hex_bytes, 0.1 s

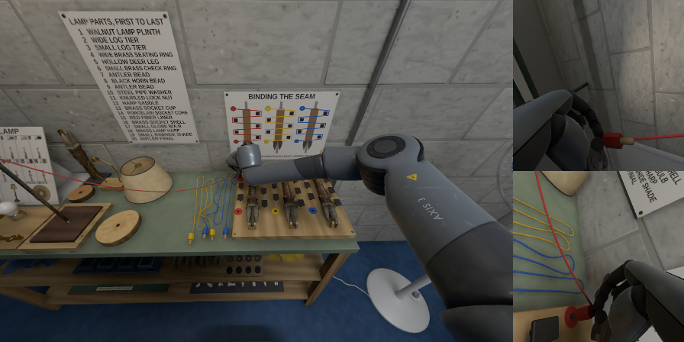R -71 481 576, 21 90 38, -75 -10 66, 0, tips 15 38 108, 24 49 107, 6 44 69, -13 41 62. L -726 -279 162, -87 12 48, -25 73 -64, 0, tips 18 -38 107, 24 -52 109, 6 -44 69, -13 -41 61. Base. Head 0 40. Camera 1285, 0 64 77, 100 0 0

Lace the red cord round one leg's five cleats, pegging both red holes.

8027E37FE800800800FFF800800800800800800800800800800800800800800800800800800FF0800800800800800800800800800800800800800800800800800
